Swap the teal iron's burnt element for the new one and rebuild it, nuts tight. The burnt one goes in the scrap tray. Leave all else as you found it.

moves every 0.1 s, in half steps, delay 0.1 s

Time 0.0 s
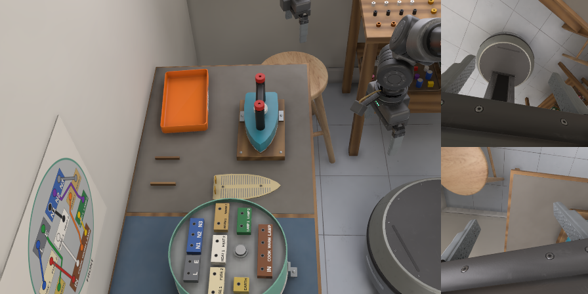C552 R540759564500600500526500404110e582674604 L578747446500600500474500596110e597638399

hold
R500494500 L500494500
R500482500e500482500 L500482500e500482500
R500464500e500464500 L500466500e500466500
R501452498e500456500 L501452498e503454499
R503448499e502456501 L503448499e505452498
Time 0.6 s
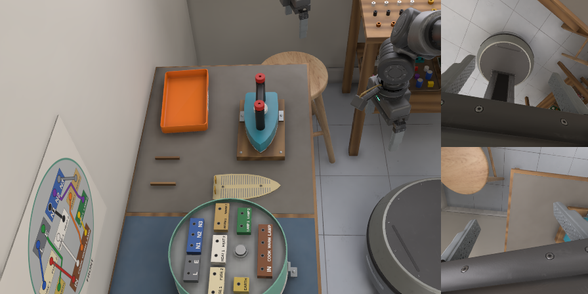C552 R540754564500600500526500403110e582671604 L578742446500600500474500596110e597634399

R502454501e500456500 L501452498e503454499
R500458500e500458500 L500458500e500458500
R500460500e500460500 L500460500e498460499
R500462500e498460499 L500462500e497460501
R500472500e498462499 L501472498e492466504
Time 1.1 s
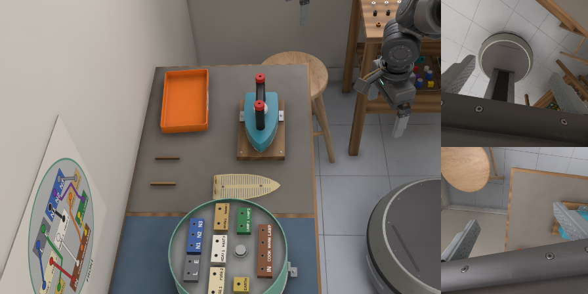C552 R540742564500600500526500403110e582659604 L578729446500600500474500596110e597622399

R501484498 L500486500
hold
R500500500
L500498500
hold
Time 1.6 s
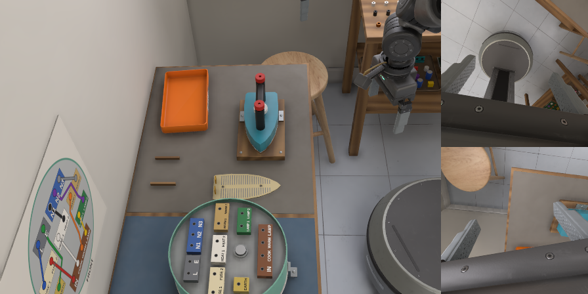C552 R540739564500600500526500404110e582655604 L578727446500600500474500596110e596618399

hold
R499498491502498501500
R494496468501494503500
R490492435503490503500
R495492403505484504500
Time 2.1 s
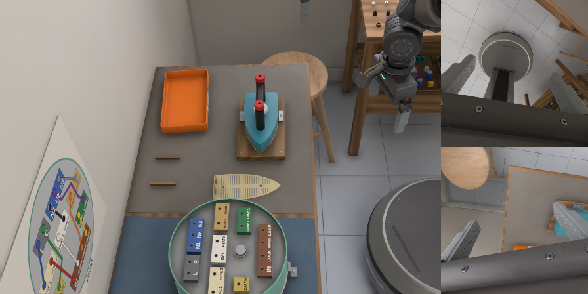C552 R539739560499600501529501404110e580653602 L578727446500600500474500596110e597618399

R504498377503478503500
R520506361499476502500
R538512359498476499500e432478401
R552516372497476497500e441484402
R554516396496480494500e454494419
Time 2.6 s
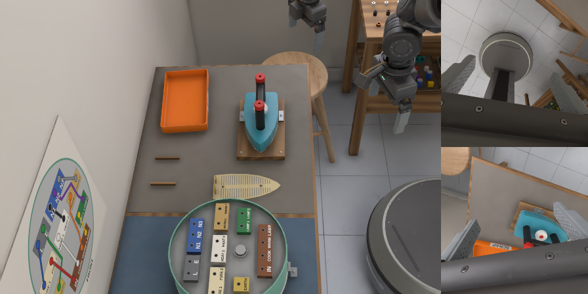C552 R544740526497600502547503412110e563647581 L578727446500600500474500596110e597618399

R547514425496486494500e469500443
R529508459497492497500
R511502487
hold
hold
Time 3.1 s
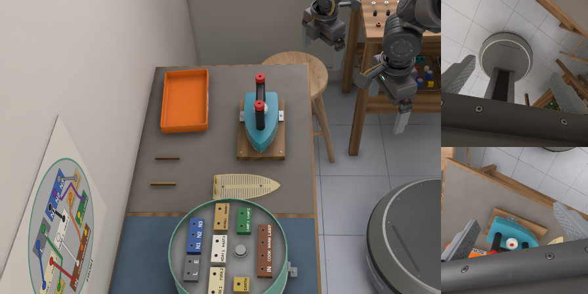C552 R552742513500600500555500417110e555646567 L578727446500600500474500596110e597618399

R500500500
B502500500
B511500500
B525500500
B540500500
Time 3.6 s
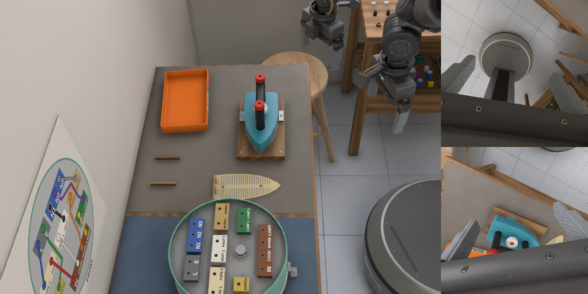C552 R550742512499600500555500416110e554646567 L576726445499600500474500596110e595618399

B551500500
B556500500
B555500500
B551500500
B540500500
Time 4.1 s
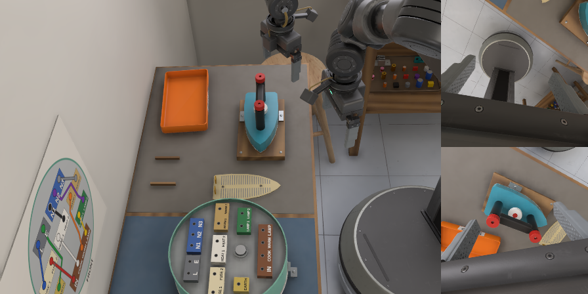C552 R521743505500600500555500416110e529646560 L548727437500600500474500596110e570618392

B527500500
B511500500
hold
hold
hold
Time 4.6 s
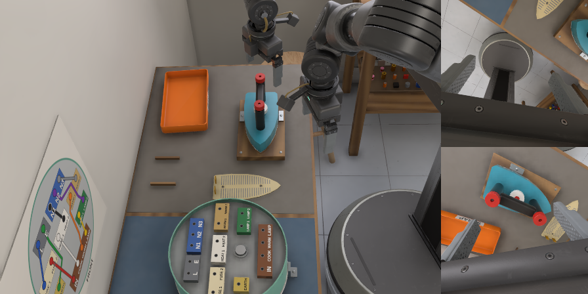C552 R513742502500600500555500416110e517646557 L540727435500600500474500596110e558618388

hold
hold
hold
hold
hold
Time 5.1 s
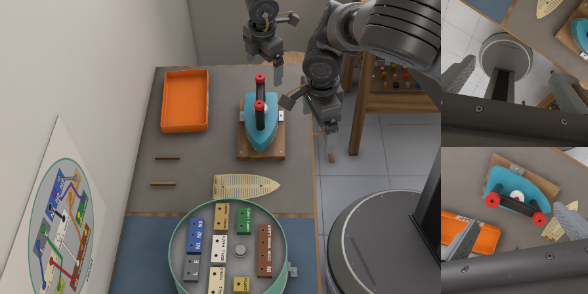C552 R513743502500600500555500416110e517646557 L539727435500600500474500596110e558618389

R502482501500506500460 L512500479
R499470504500510500460 L522500453
R495478513500514500460 L538500420
R494502525500518500460 L551500401
R492536535500526500460 L558498387e540484402
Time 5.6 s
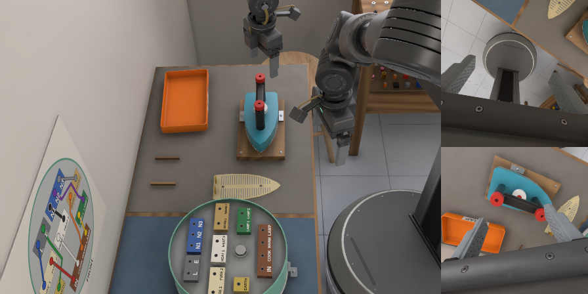C552 R513739504500600500548500412078e519644559 L546727423500600500474500596110e560616380

R492564537500530500471 L558498387e548486402
R491572533500526500500 L556500390e549502392
R494566525500518500500 L553502395e550520384
R496550511500510500500e494552511 L542502415e549504424
R499536502e494544504 L529500440e549456498
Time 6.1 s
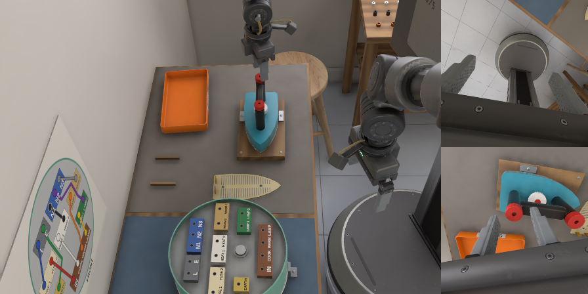C552 R511754513500600500529500404042e519654565 L560727395500600501474499596110e572616352

R502526501 L513498473e531448532
R501520504499500502470 L504496495
hold
R499502497
R498502499
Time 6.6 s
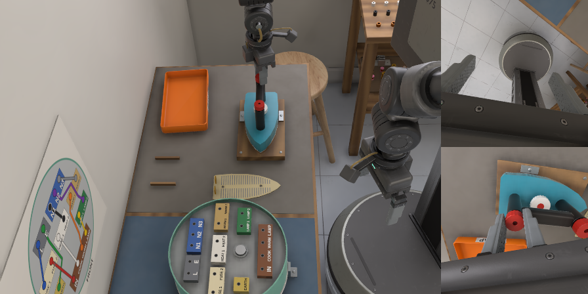C552 R511759513500600500528500404026e518661565 L563727390500600500474500596110e579609352

hold
hold
hold
R498502499502450501500
R498502499500402500500
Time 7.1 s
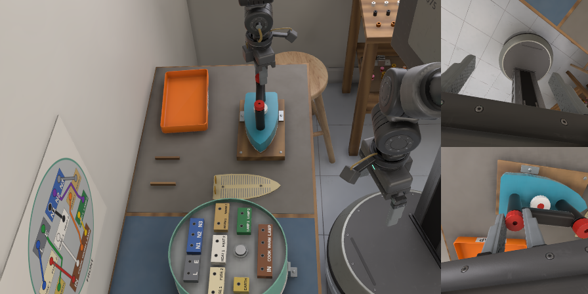C552 R511759513500600500531500405025e518661566 L563727389500600500474500596110e579609352

R498502499500380500500e499494496
R499502497500376500500
R499502496500378500500
R501502496500378500500e497496490
R502502494500378500500
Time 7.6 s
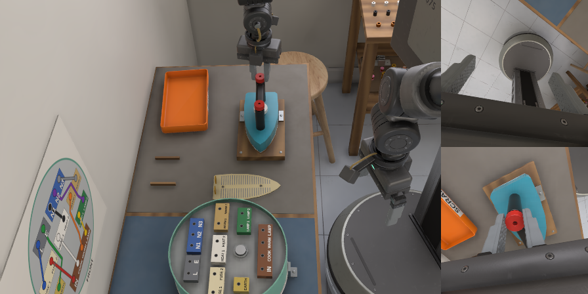C552 R510759513500600500598500482025e518660566 L563727390500600500474500596110e579609352

R504502495500378500500
R504502495500378500500
R506502496500376500500e498514499
R508502496500378500500
R508502496500376500500
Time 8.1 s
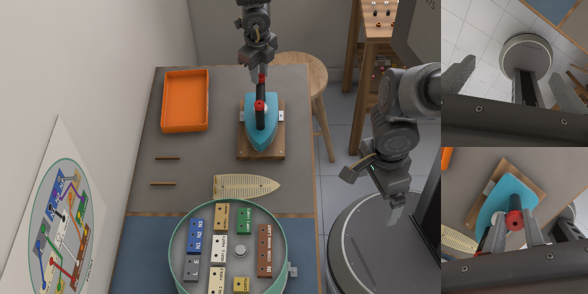C552 R510759513500600500561500580025e518660565 L562727390500600500474500596110e579609352

R510502497500376500500
R509502499500376500500e500496500
R511502499500376500500e499490496
R510502501500376500500
R510502501501376498500
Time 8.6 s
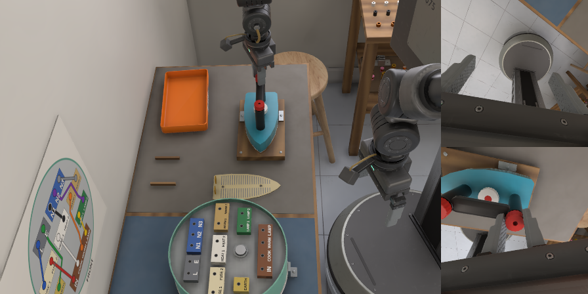C552 R509759512499600500455500590025e517660565 L562727389500600500474500596110e579609352

R509502503501378498500
R509502505503376499500e499496497
R506502506503376499500e499490496
R506502506503378499500e501508504
R504502508503376499500e500516506
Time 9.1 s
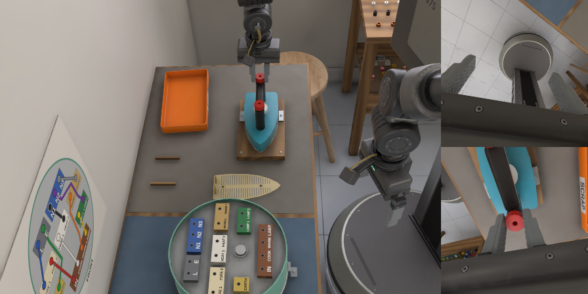C552 R510759512499600499400499500025e517659565 L563727389500600500474500596110e579609352

R504502508502378501500
R502502507502378501500
R500502506502378501500
R500502506502386501500e499494496
R499502504501424503500
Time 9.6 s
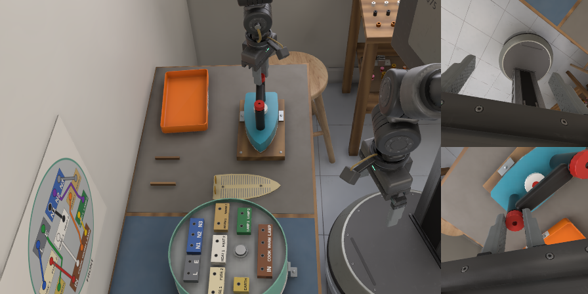C552 R511759512501600499453500412025e518661566 L563727389500600500474500596110e579609352

R499502504
hold
hold
R499502504501502503512
R499502504501510503500
R497502503499552502500
